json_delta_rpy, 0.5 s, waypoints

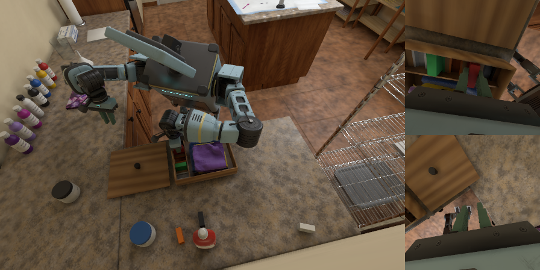R 441 -221 1094, 16 0 -99, 16 -99 2, 22. L 416 89 966, 0 0 -100, -87 -49 0, 19. Base. Camera 825 398 1763, -53 -23 -82, -32 95 -5

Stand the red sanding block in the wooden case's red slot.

{"left": {"position": {"x": -0.1, "y": 0.1, "z": -12.8}, "grip": 0.14}, "base": {"forward": 0.0, "left": 0.1, "turn_left": 0.0}}
